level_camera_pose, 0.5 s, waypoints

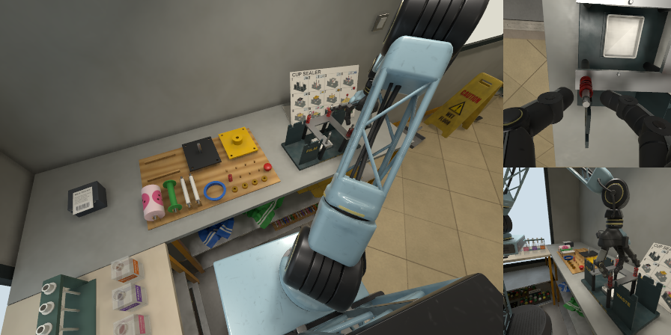R 483 681 764, -1 100 2, -40 -2 91, 33, tips 0 -29 176, 30 125 157, 0 27 178, -30 124 157. Base. Head -19 53. Camera 888, 0 80 60, 100 0 0
R621670441499600502460498591033t500500500i500500500m500500500r500500500 B500500500 E500500

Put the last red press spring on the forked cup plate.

R615652439499600502461498592033t500499500i500499500
